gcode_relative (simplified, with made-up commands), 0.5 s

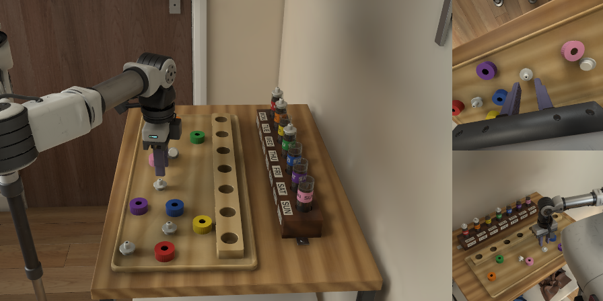R 581 84 67, 1 0 -100, -16 99 0, 27. Base. Camera 939 -804 696, -20 83 -53, 97 25 2

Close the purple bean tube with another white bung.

G91 G1 X-2.7 Y-1.2 Z-8.7
